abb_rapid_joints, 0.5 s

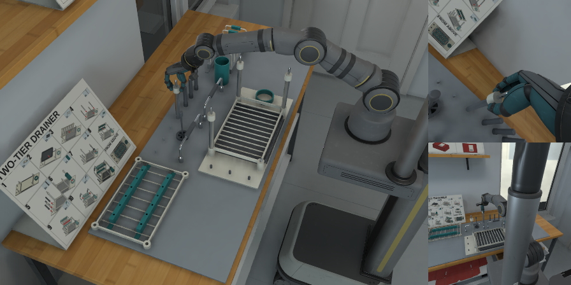R joints -7 54 4 50 -13 40 16, 700 100 151, 0 0 -100, 100 1 0, 19, tips 13 21 105, 20 54 105, 6 52 106. Torso joints 576. Base. Camera 158 1127 1141, 25 -63 -74, -93 -36 0
MoveAbsJ [-7.1,54.4,4.4,49.7,-13.1,39.7,15.6], vmax, fine, tool0;
g_MoveTo 19.4;
Set_thumb [12.5,20.7,104.5];
Set_index [20.1,53.6,105.5];
Set_middle [5.7,51.9,106.0];
Set_torso [575.8];
Set_base [0.0,0.0,0.0];

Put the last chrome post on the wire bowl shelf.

g_MoveTo 2.4;
Set_thumb [13.8,35.1,100.9];
Set_index [19.2,47.2,103.3];
Set_middle [4.7,45.5,102.4];
Set_base [0.0,-0.2,0.0];
